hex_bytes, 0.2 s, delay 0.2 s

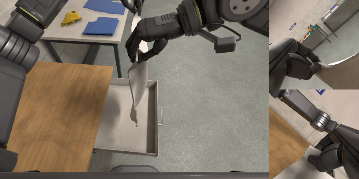R 8 212 234, -37 93 0, -93 -37 0, 0, tips 14 38 102, 13 50 106, 3 48 104, -11 43 102, -23 45 92. L 5 212 469, 37 93 5, -93 37 -2, 0, tips 16 -40 102, 20 -47 106, 3 -43 104, -10 -41 102, -23 -42 91. Base. Head 0 55. Camera 1474, 0 82 57, 100 0 0

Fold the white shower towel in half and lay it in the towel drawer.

7FF7FA7FE800800800FFF8008008008008008008008008008008008008008008008007FB802800800800FFF800800800800800800800800800800800800800800800800803795800800
